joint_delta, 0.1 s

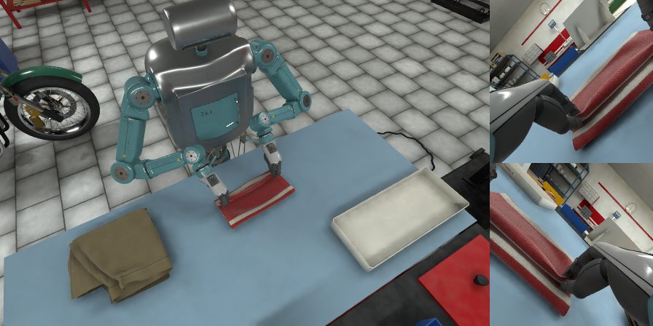R joints 25 36 -54 134 -9 -80 56, 425 -116 34, 27 3 -96, 95 14 27, 1, tips 15 33 124, 21 50 125, 7 49 126. L joints 26 36 -62 137 -17 -90 66, 402 124 35, 28 0 -96, -96 0 -28, 1, tips 15 -34 125, 21 -50 126, 8 -50 126. Torso joints 271. Base. Camera 904 -256 956, -53 26 -81, 47 88 -2

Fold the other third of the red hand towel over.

R497502499503497500501499t502516494i499494496m498498496 L499499499502500496498499t502482493i498508495m497502497 B500500500
